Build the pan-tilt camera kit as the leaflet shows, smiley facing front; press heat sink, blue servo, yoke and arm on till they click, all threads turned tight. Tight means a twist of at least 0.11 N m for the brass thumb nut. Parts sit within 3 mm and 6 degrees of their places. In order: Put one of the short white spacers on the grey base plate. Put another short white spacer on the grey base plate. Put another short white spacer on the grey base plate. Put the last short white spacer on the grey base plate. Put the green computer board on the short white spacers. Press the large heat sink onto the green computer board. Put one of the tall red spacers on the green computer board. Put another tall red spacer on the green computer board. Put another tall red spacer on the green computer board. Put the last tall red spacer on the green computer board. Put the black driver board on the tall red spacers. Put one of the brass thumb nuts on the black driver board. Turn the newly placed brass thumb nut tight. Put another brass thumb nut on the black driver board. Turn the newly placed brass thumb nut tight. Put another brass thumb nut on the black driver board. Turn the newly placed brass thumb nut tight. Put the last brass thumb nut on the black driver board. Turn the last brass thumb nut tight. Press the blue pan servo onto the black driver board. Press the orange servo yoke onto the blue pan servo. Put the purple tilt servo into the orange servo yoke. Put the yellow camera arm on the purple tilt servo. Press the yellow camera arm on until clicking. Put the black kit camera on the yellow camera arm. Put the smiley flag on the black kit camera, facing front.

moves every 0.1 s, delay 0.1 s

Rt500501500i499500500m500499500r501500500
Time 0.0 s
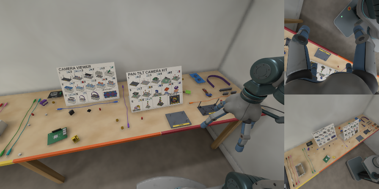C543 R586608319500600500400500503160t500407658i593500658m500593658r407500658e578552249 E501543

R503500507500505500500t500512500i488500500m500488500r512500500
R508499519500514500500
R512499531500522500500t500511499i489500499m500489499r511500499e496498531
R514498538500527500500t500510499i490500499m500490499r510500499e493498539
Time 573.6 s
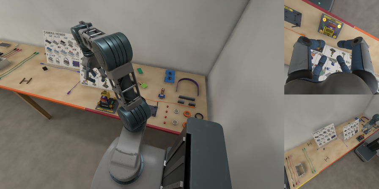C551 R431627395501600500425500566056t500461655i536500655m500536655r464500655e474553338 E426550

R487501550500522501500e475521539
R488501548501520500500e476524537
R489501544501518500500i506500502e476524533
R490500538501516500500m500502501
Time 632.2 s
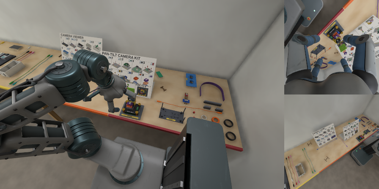C550 R474612339515594531522466591100t500441657i559500657m500559657r441500658e413558271 E426550

hold
hold
hold
hold
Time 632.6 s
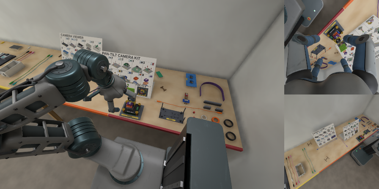C551 R474612339515594531522466592100t500441657i559500657m500559657r441500658e413558272 E426550

hold
hold
hold
hold
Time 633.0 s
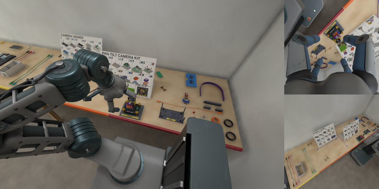C551 R474612339515594531522466592100t500441657i559500657m500559657r441500658e413558272 E426550

done
